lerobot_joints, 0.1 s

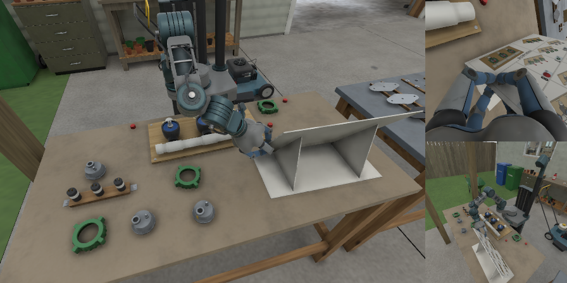R joints 36 -35 35 94 -56 37 16, 589 127 100, -3 66 -75, 92 31 24, 6, tips 0 -15 155, 15 0 156, 0 10 157, -10 0 157. Torso joints 584. Base. Camera 1021 -173 647, -67 18 -72, 27 96 -1
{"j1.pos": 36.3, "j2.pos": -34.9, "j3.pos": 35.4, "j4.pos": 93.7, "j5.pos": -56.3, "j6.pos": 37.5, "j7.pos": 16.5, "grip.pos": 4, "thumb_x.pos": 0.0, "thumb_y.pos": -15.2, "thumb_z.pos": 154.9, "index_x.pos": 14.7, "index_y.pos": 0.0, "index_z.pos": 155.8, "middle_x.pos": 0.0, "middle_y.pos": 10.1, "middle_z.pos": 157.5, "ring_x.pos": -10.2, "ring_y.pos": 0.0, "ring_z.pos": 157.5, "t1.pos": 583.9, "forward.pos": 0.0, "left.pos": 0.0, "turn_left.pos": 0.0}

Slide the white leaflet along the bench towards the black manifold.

{"j1.pos": 38.2, "j2.pos": -33.0, "j3.pos": 35.8, "j4.pos": 93.2, "j5.pos": -58.2, "j6.pos": 39.7, "j7.pos": 14.9, "grip.pos": 0, "thumb_x.pos": 0.0, "thumb_y.pos": -11.2, "thumb_z.pos": 153.9, "index_x.pos": 3.7, "index_y.pos": 1.0, "index_z.pos": 150.8, "middle_x.pos": 0.0, "middle_y.pos": -6.9, "middle_z.pos": 147.5, "ring_x.pos": 5.3, "ring_y.pos": 0.0, "ring_z.pos": 148.1, "t1.pos": 583.9, "forward.pos": 0.1, "left.pos": 0.0, "turn_left.pos": 0.0}
